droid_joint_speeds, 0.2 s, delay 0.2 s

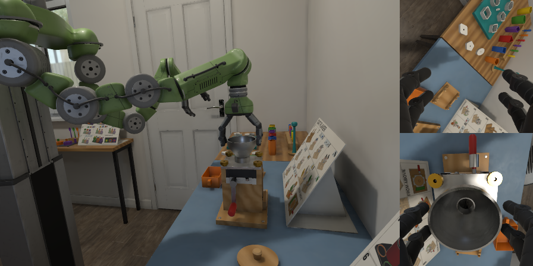R joints -17 47 39 22 128 136 -19, 656 -25 250, 1 -1 -100, -97 26 -1, 101, tips 19 -59 147, 18 59 147, -18 58 147, -18 -59 147. L joints 29 -4 57 94 124 144 -57, 513 431 327, 52 27 -81, 72 38 59, 98, tips 19 57 147, 18 -57 147, -18 -57 147, -18 57 147. Torso joints 751. Base. Camera 544 -840 466, -3 98 -21, 100 1 -8

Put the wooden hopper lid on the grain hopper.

[0.00, 0.14, 0.15, -0.18, -0.15, 0.21, -0.16, 0.14, 0.000, 0.000, 0.000, 0.000, 0.000, 0.000, 0.000, 0.000, 0.000, 0.000, 0.000, 0.000, 0.00, 0.00, 0.00, 0.00, 0.00, 0.00, 0.00, 0.22, 0.000, 0.000, 0.000, 0.000, 0.000, 0.000, 0.000, 0.000, 0.000, 0.000, 0.000, 0.000, 0.000, 0.000, 0.000, 0.00]
